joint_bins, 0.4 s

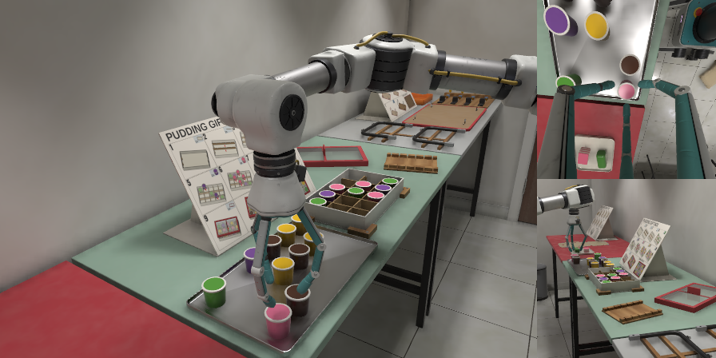R joints 109 -11 -98 68 -77 85 105, 477 253 82, -1 -1 -100, -89 45 0, 51, tips 0 -32 199, 28 16 200, -28 16 199. Torso joints 232. Base. Camera 204 710 482, 50 -79 -37, -85 -52 -4

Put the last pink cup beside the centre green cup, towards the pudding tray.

126 126 127 126 127 126 128 75 128 128 128 128 128 128 128 128 128 128 128 128 128
